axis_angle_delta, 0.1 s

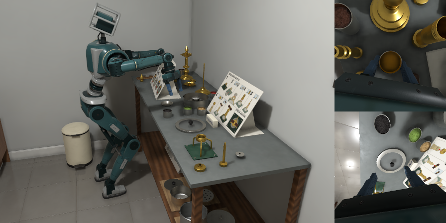R 300 -609 1002, 18 -28 -94, 94 34 7, 76. L 672 260 841, 29 -25 -92, -65 -76 0, 56. Base. Camera -487 -2158 1621, 39 83 -40, 90 -43 0

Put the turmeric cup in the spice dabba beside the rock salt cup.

left position: 0.0 0.1 0.5; gripper: 4.7
base: 0.0 0.0 0.0
